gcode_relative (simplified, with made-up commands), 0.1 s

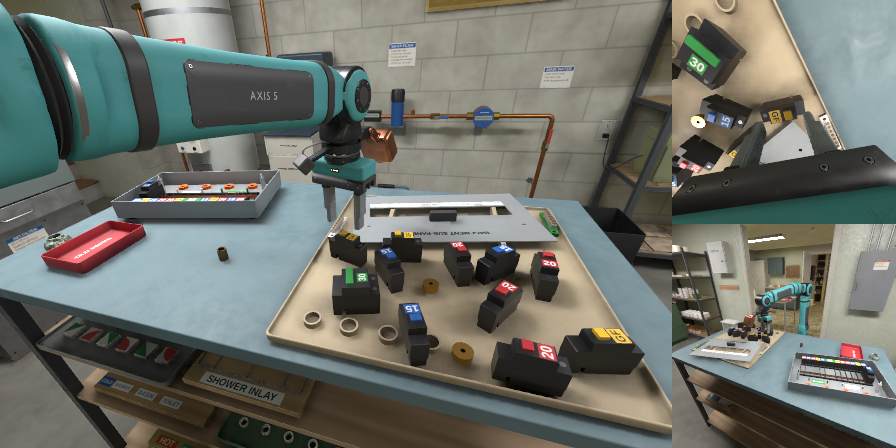R 601 51 985, 0 1 -100, -7 100 1, 53. Base. Camera 191 -280 1268, 66 57 -49, 63 -78 -6

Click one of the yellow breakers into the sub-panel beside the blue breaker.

G4 P0
